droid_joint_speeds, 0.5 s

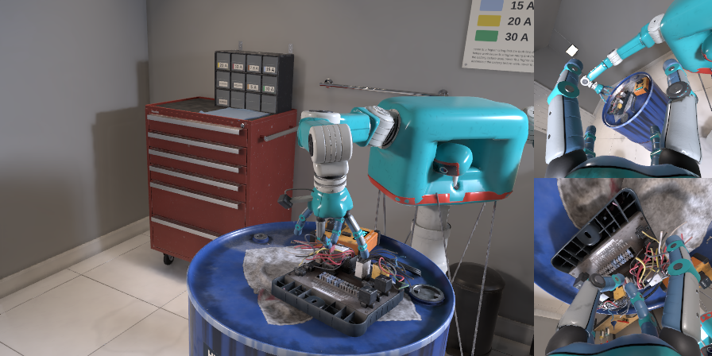R joints 78 73 -64 45 -83 106 40, 495 -573 990, -14 13 -98, -63 76 19, 6, tips 0 -6 122, 76 0 122, 0 13 123, -76 0 122. L joints 65 28 -14 89 -55 81 -129, 424 37 1200, -38 -92 -10, -92 38 4, 126, tips 0 73 123, 73 0 123, 0 -73 123, -73 0 123. Torso joints 397. Camera 1312 -923 1397, -92 24 -30, 24 97 4

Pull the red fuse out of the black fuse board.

[-0.03, 0.32, 0.10, 0.71, 0.09, 0.05, -0.24, 1.00, 0.000, 0.000, 0.000, 0.000, 0.000, 0.000, 0.000, 0.000, 0.000, 0.000, 0.000, 0.000, 0.00, 0.00, 0.00, 0.00, 0.00, 0.00, 0.00, 0.00, 0.000, 0.000, 0.000, 0.000, 0.000, 0.000, 0.000, 0.000, 0.000, 0.000, 0.000, 0.000, 0.000]
